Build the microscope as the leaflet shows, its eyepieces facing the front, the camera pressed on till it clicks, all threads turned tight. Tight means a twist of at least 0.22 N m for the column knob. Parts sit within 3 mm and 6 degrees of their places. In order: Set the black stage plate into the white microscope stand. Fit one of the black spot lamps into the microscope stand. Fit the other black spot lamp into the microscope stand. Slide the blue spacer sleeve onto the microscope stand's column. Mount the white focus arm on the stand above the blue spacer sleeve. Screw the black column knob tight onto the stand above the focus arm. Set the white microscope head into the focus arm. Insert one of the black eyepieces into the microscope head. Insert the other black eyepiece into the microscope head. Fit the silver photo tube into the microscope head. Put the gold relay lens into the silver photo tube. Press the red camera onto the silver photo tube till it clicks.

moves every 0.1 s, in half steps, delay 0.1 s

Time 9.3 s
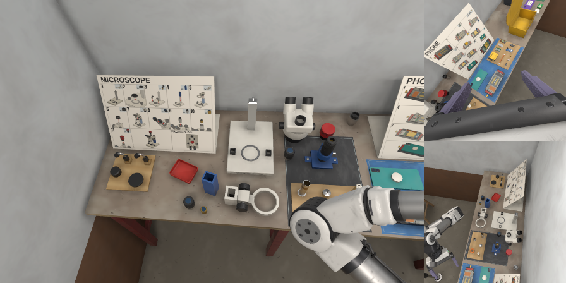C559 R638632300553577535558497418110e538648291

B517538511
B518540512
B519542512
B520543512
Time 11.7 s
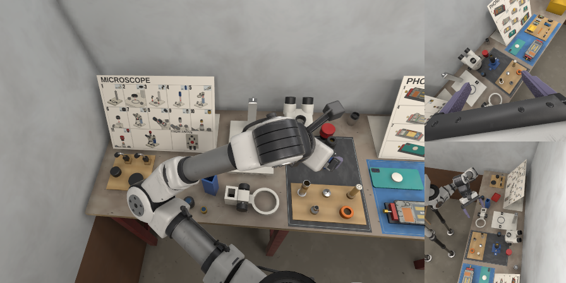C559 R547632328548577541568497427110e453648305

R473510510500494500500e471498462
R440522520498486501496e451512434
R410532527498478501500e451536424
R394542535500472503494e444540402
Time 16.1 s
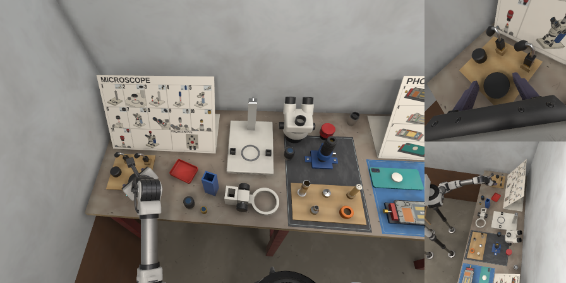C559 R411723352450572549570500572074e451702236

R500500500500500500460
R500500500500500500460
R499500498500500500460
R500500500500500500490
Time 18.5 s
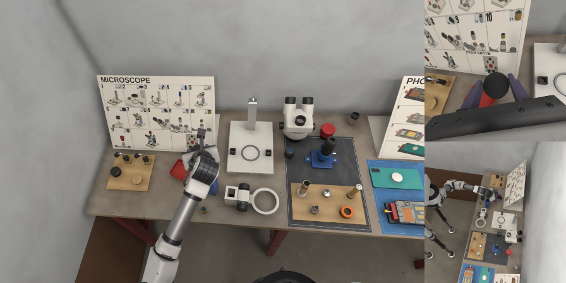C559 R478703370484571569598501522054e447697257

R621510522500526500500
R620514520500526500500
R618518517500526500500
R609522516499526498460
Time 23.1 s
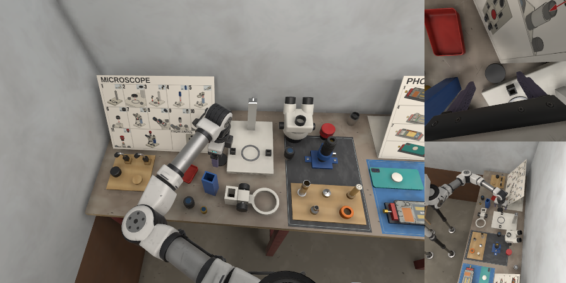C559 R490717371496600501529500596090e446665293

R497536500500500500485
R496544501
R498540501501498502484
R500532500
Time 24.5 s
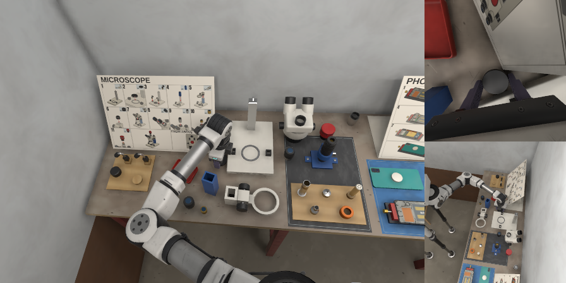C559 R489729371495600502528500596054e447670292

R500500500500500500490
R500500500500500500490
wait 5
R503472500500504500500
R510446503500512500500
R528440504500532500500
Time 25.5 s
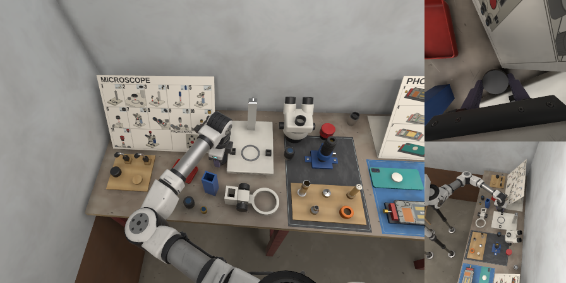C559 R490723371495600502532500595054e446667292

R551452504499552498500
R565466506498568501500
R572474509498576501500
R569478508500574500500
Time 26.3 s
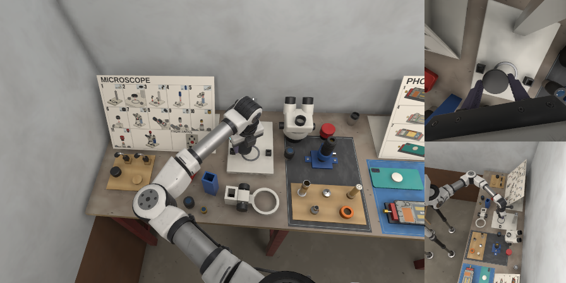C559 R514711374498600505595500532054e453658305

R527516502500530500500
R516524501500518500500
R508524501
R501516502
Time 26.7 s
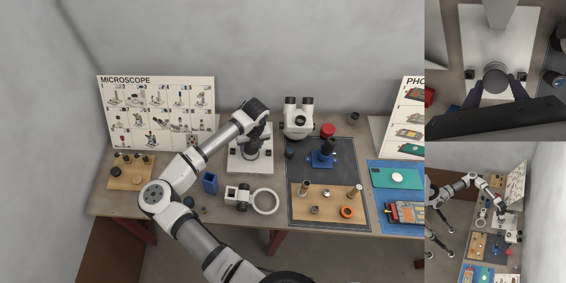C559 R518716374499600505599500517054e455660307

hold
hold
hold
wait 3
R500512500502502499500
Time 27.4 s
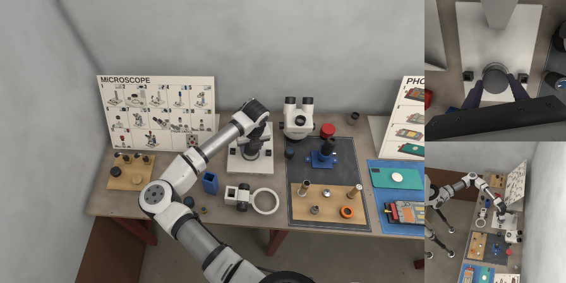C559 R518716374499600505598500517054e455660307

R500522500
R500522500503500500500
R500514500503500500500
R500506500
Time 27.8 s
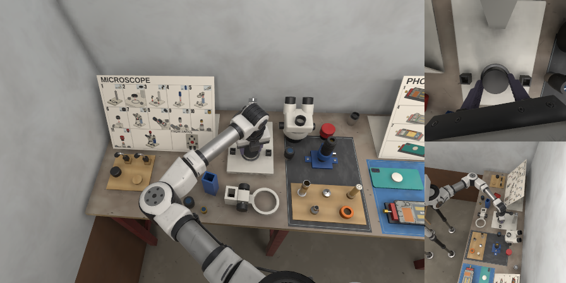C559 R518720374499600507599500517054e455662306

hold
hold
R500502500
R500506500
R500510500
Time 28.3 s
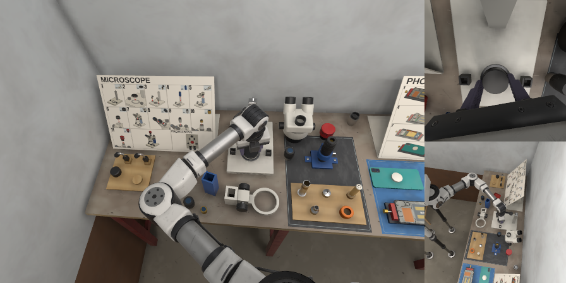C559 R518721374499600507599500517054e455663306

R500510500
R500508500
R500508500
R500510500
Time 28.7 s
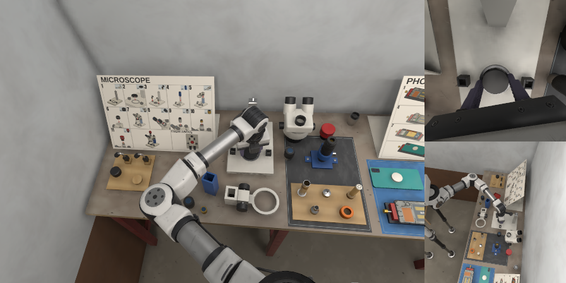C559 R518723374499600507599500517054e455663306

hold
hold
R500506500
R500504500500500500515
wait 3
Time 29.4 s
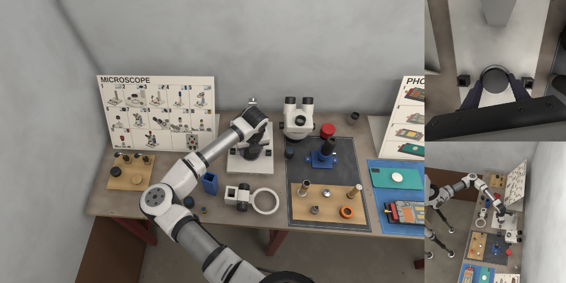C559 R518723374499600507599500517069e455663306

hold
R500500500
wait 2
R493470500500498500500
R481442502500494500497
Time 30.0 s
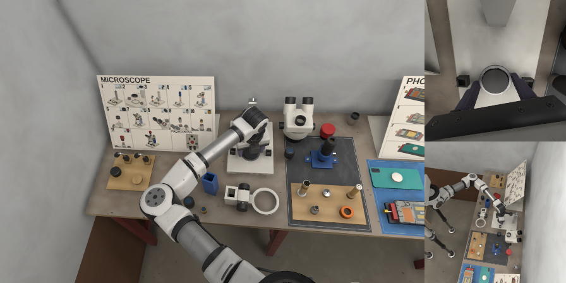C559 R518723374499600507599500517069e455662306

R448434501503480500500
R413446500503468500494
R388458501503462500500
R380470500503458500496
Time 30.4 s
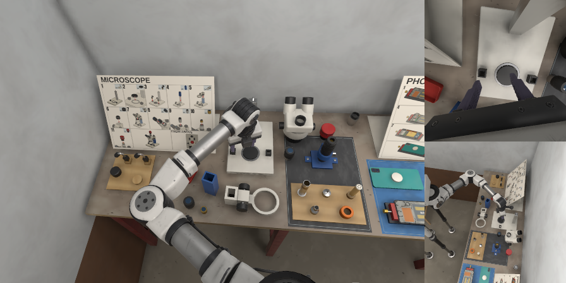C559 R505710375497600509594500533063e448656298

R379480495504454502500
R378486494504454502496
R378490491502452503500e473502448
R378494487504452505497
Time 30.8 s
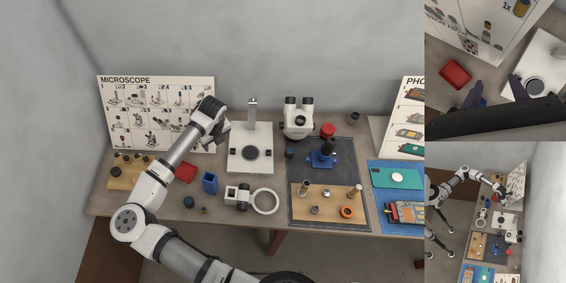C559 R479706374493599510578499562055e441655287

R379498485504452505500
R378496487502450503500
R377492489501450504500
R377488489501452504500
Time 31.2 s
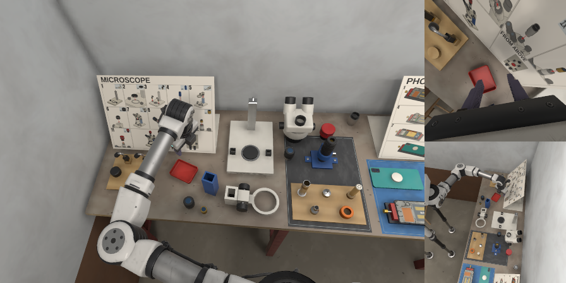C559 R452705371488599508550499587052e437654279

R381482491501452504500
R391480494501454504497
R412492499501464504500
R434508499501474504500
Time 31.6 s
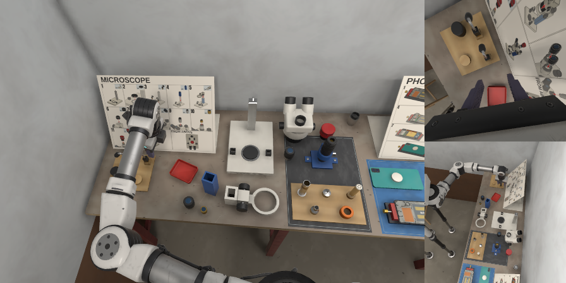C559 R428701370483599503518500598052e437650278

R462520499502486503500
R486524501501494502500
R497516500
hold
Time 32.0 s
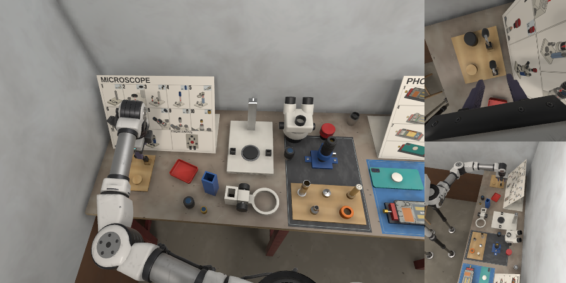C559 R421705370482598502508500600049e437652279

hold
hold
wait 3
R497520500500502500492
R494538499500502500486
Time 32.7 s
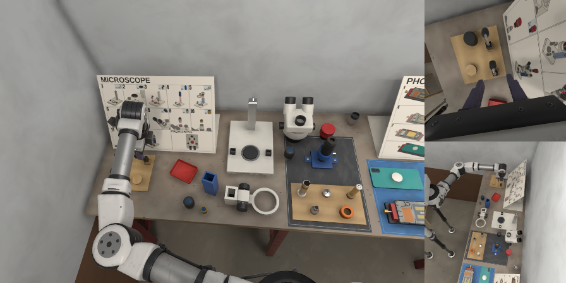C559 R421706370481598502509500600049e437653278

R494550499500502500500
R496550498500502500490
R497548500500502500500
R497540500
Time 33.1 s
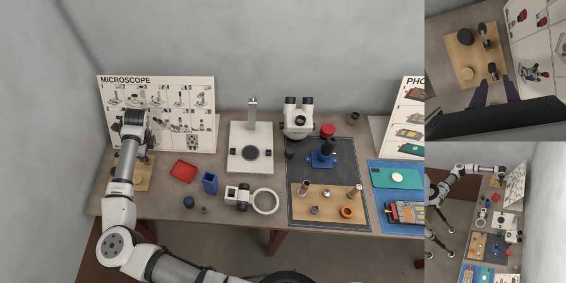C559 R420716369481598502510500599033e437658278

R500530500
R500520500
R500510500
hold
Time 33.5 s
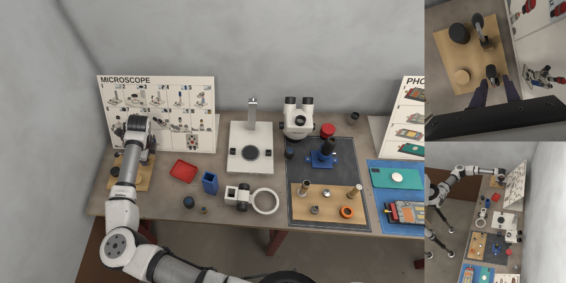C559 R420722369481598502510500599033e438660278

hold
R500500500500500500467
hold
hold
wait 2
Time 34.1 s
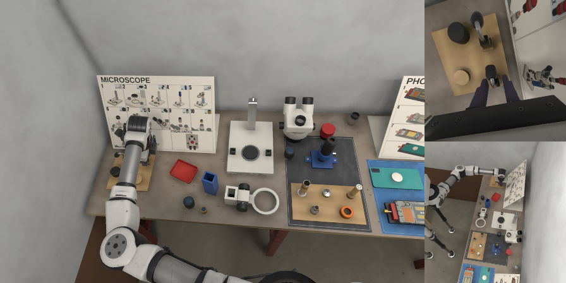C559 R420722369481598502511500599017e438660278

hold
hold
hold
R500476500
R503450500500504500500
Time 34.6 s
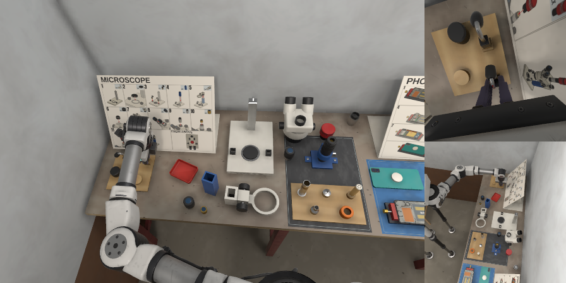C559 R420721370481598502511500599015e438659278

R511436502500514503500
R521440504500528503500e495480494
R536454511500548500500e496488491
R551472514500566500500e494486489
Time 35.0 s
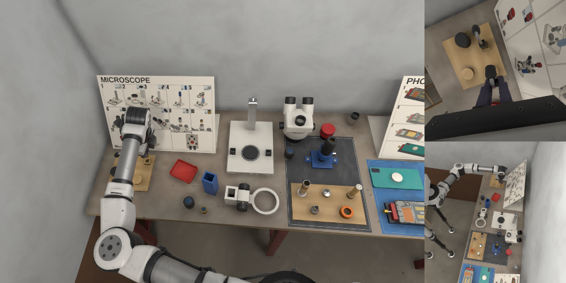C559 R424708371481598506531500595015e437654277

R563482518501580504500e495492486
R575486516501590504500
R586484515501594502500
R597486513503596500500
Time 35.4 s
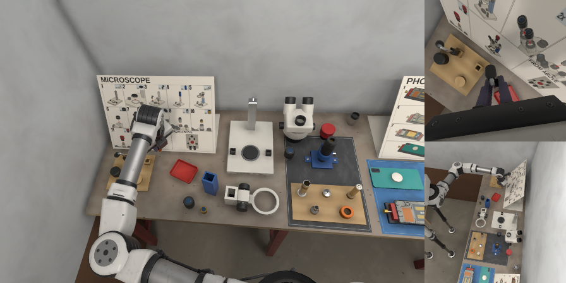C559 R440705374487598518582501557015e436653274

R609488509503596500500
R618488504503594500500
R622490503502594499500
R621494505500596500500
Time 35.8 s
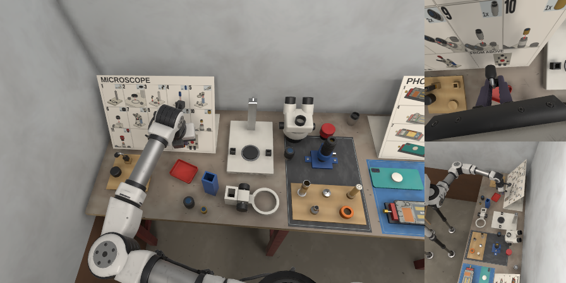C559 R464702375502597524599500490015e436653275

R612498509500596500500e516512541
R598500511502596499500
R584504515500594497500
R572504519499592498500
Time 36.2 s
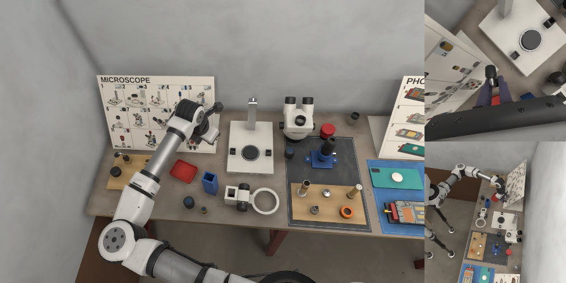C559 R486702377518597518569500427015e440655284

R562506519500584500500
R552506519500576500500
R541508514500566500500
R535508514501556502500
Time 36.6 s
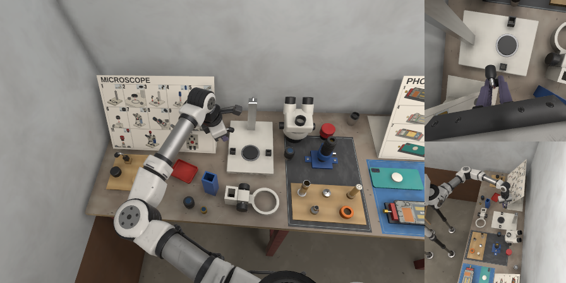C559 R497703381526597504518500402015e446655296

R530516510501546502500
R523524508500536500500
R512530503500520500500
R504528502500508500500
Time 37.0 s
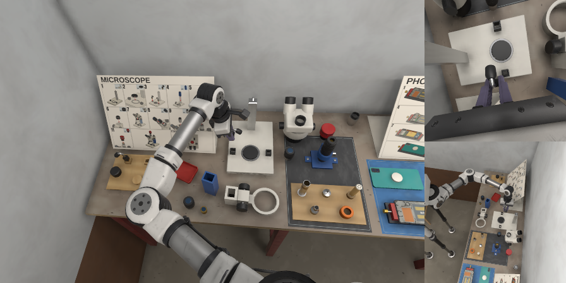C559 R502708382526597498492500400015e450657301

R500518500
hold
hold
hold
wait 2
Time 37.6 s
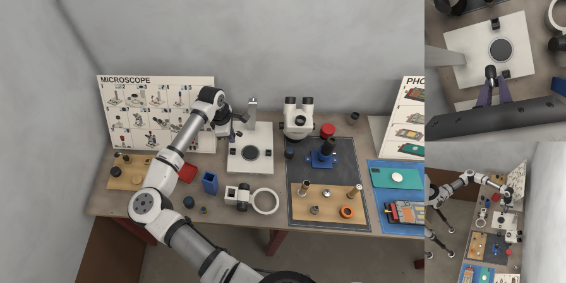C559 R502710382526597498491500400015e450658301

hold
R500502480
R498504461499502498500e481512472
R497512462e484520472
R499516478
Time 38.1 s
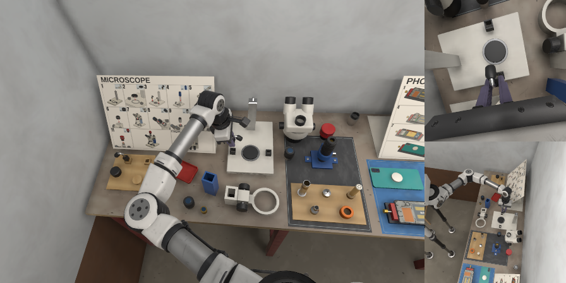C559 R502711377526596497490500401015e448660297

R500514490
R500504497498500501500
hold
hold
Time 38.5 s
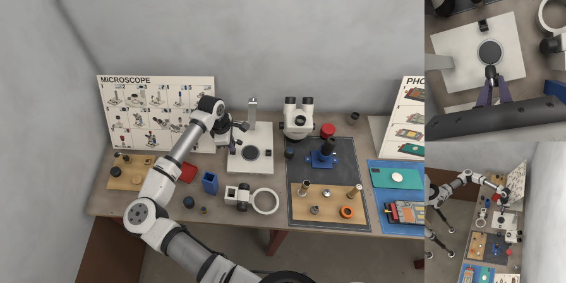C559 R502713375526597496490499401015e447661296

R500502500
R500504500
R500508500
R498512501
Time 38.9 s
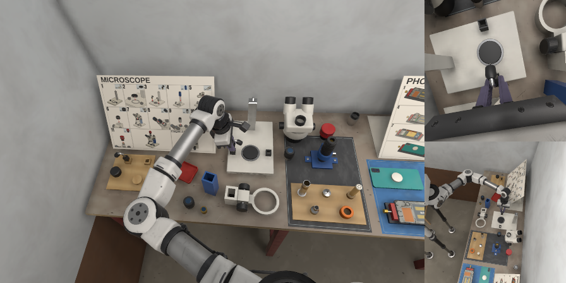C559 R502714375526597496490499401015e447661296

R500512500
R500512500
R500512500
R500512500
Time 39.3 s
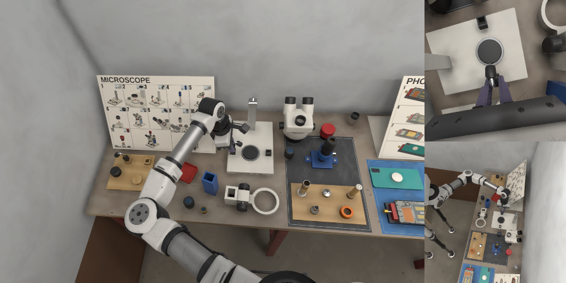C559 R502717376526597496490499401015e448663296

R500510500
R500510500
R500510500
hold
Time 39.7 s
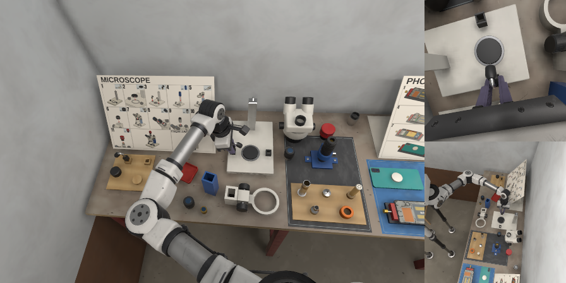C559 R502718376526596496490499401015e448664296

hold
R499504498500500500514
R499502498
hold
hold
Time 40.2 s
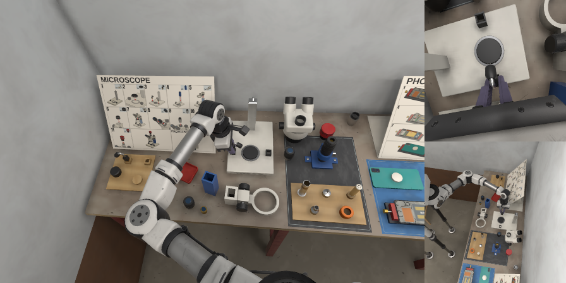C559 R502718375526596497490499401017e448664296

hold
hold
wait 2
R500474500
R498448501
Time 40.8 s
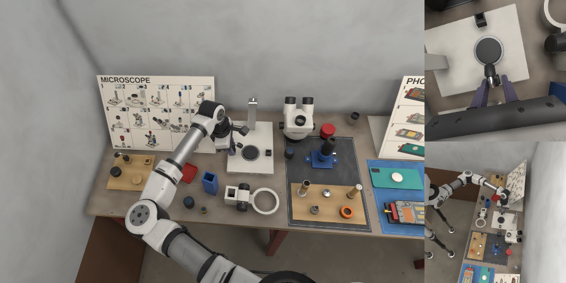C559 R502718375526596496490499401029e447663296

R498430501500498500500
R493432500500492500503
R475448496500472500500
R451472492499450498505
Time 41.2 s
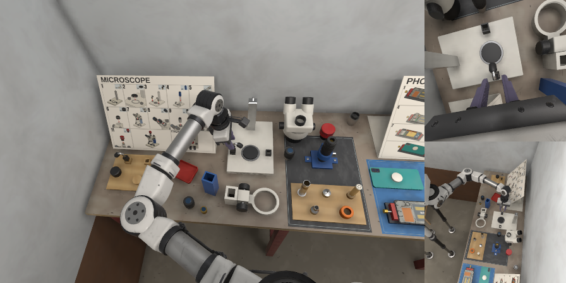C559 R501704376526597498495499400029e445656295

R429502488500428497500
R414520489502412499508
R402520493502404499500e469518426
R396510501502400499512
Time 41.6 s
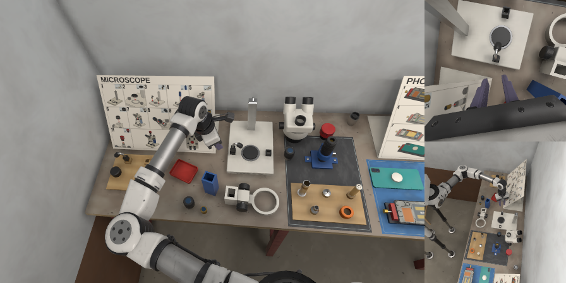C559 R485705373523596513549499413029e438658280

R390496507502398499500
R388482514500398500504
R386470521498398501500
R385464523498398501503
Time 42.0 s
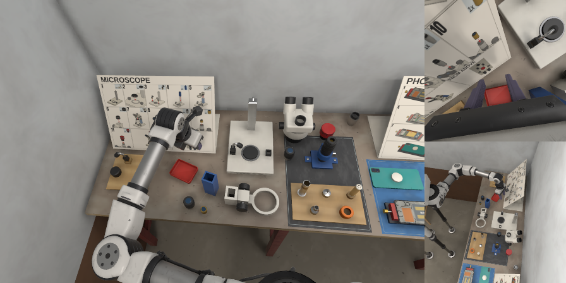C559 R461703376509596525595499470045e435654273

R383464520498398501500
R382470513497398500500
R384480502497400500500e507480522
R386490491497402500500e507486520
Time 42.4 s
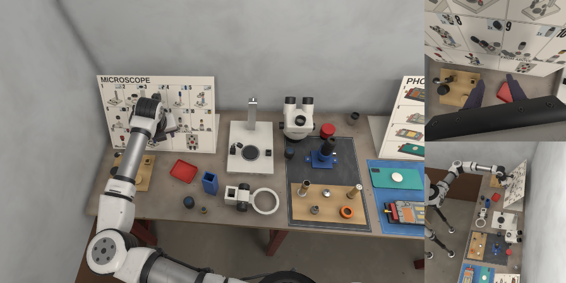C559 R436696379490597522590499544048e436648277

R391500481498408497500e507494522
R402508476498416497500
R415514474498426497500
R429514478499436498500
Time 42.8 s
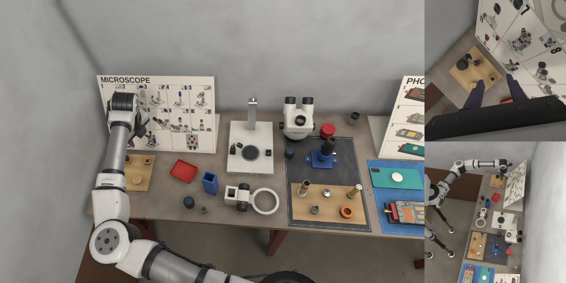C559 R414697375481598509544500590048e438647281

R443520480499450498500
R456530485499462498500
R474534492500478500500
R489530498500492500500
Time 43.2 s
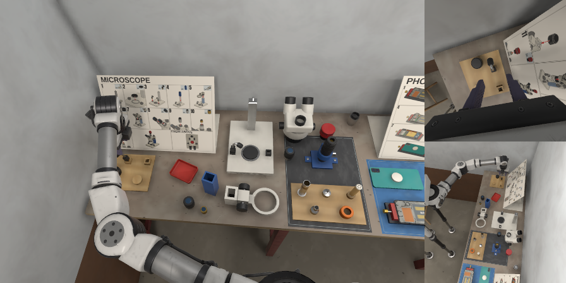C559 R402702372481598502510500599048e439649284

R497518500500498500500
hold
hold
R500500500
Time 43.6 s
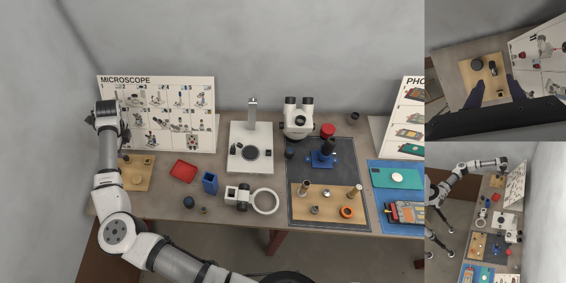C559 R402705372481598502508500600048e439650284

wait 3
R498518497500500500494
R495538496500502500487
R493550498
R494552499500502500486
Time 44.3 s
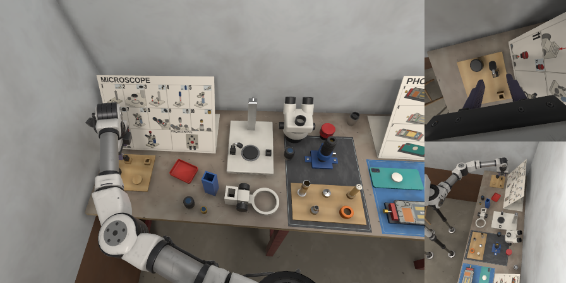C559 R401710371481598502509500600042e439653284

R496548498
R499542498
R499532498
R500522500
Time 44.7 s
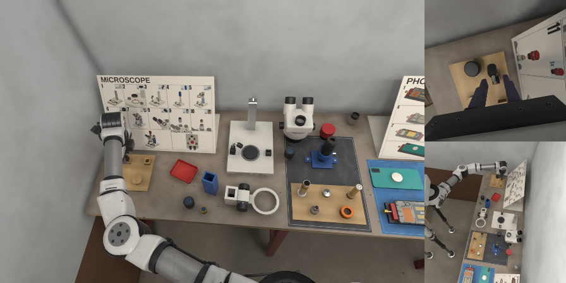C559 R400720371481598502510500600034e440658284

R500512500
hold
hold
R500498500500500500466
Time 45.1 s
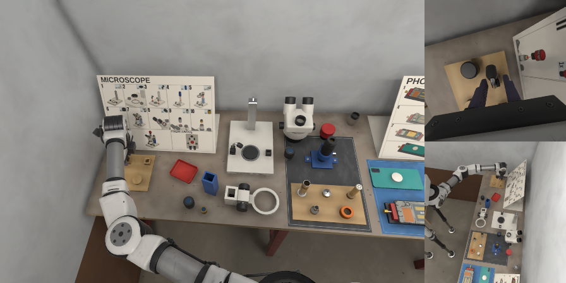C559 R400722371481598502510500600034e440658284

hold
R500500500
hold
hold
hold
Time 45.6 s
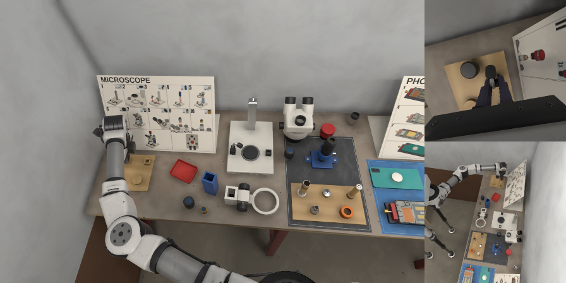C559 R400722371481598502510500600015e440658284

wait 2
R500474500
R504448499
R520432500
R542434499
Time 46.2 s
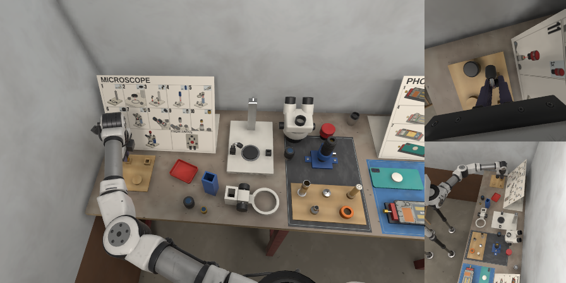C559 R401715371481598502510500600015e439654283

R579450498500500503500
R608468497
R622480496
R626484495500500500500e499504498
